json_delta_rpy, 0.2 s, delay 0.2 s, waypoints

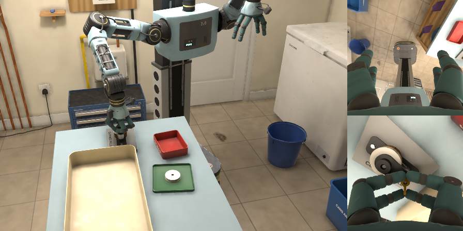R 349 -549 69, 0 0 -100, 95 30 0, 0, tips 19 -6 108, 19 9 109, -19 6 108, -19 -8 108. L 475 1 421, 0 0 -100, 0 -100 0, 112, tips 19 66 131, 19 -66 131, -19 -66 131, -19 66 131. Base. Camera 1460 -1008 859, -72 47 -52, 54 84 0

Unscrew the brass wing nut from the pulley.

{"right": {"position": {"x": 0.1, "y": 1.8, "z": 0.2}, "rotation": {"roll": -0.4, "pitch": 0.0, "yaw": 50.5}, "thumb": {"thumb_x": 0.0, "thumb_y": 4.8, "thumb_z": -3.2}, "index": {"index_x": 0.0, "index_y": -9.5, "index_z": -7.8}, "middle": {"middle_x": 0.0, "middle_y": -7.5, "middle_z": -6.3}, "ring": {"ring_x": 0.0, "ring_y": 8.6, "ring_z": -6.6}}, "left": {"position": {"x": 0.0, "y": 0.7, "z": 0.3}, "rotation": {"roll": -0.1, "pitch": -0.1, "yaw": 0.0}}, "base": {"forward": 0.0, "left": 0.2, "turn_left": 0.0}}
